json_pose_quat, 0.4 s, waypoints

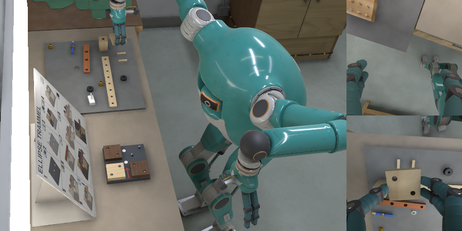R 321 -439 120, 0 -1 -100, 16 99 -1, 53, tips 0 -35 145, 12 34 147, -12 34 147. L 353 463 238, 0 0 -100, 0 -100 0, 126, tips 0 75 145, 12 -74 147, -12 -74 147. Base. Camera 930 986 1339, -37 -57 -73, -89 46 9
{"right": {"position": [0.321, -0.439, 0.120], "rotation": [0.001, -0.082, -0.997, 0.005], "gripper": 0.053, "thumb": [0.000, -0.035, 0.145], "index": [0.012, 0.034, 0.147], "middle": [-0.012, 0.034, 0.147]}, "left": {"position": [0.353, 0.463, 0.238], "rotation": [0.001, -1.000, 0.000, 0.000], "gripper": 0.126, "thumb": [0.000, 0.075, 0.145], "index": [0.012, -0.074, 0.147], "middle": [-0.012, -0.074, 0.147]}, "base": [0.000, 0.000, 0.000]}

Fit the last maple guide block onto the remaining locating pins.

{"right": {"position": [0.361, -0.298, 0.112], "rotation": [-0.001, -0.100, -0.995, 0.000], "gripper": 0.038, "thumb": [0.000, -0.018, 0.141], "index": [0.012, 0.021, 0.144], "middle": [-0.012, 0.021, 0.144]}}
